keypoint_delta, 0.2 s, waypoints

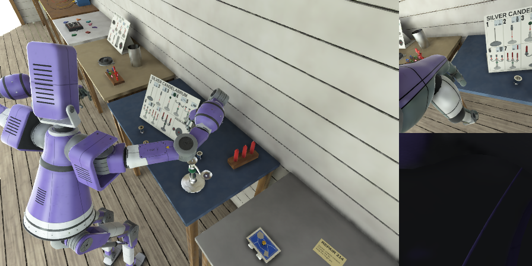R -20 821 877, 0 100 1, -99 0 15, 66, tips 15 7 125, 23 87 125, 6 87 125, -10 40 66. L -641 782 1059, 32 94 -11, -35 1 -94, 37, tips 15 -11 124, 15 -82 125, 6 -44 74, -10 -40 66. Base. Camera 1035, -1 70 72, 100 1 0

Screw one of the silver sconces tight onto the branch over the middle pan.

R507553492506499513495499486t500500500i500500500m500500500r500500500 L500500500t500500500i500500500m500500500r500499499 B500500500
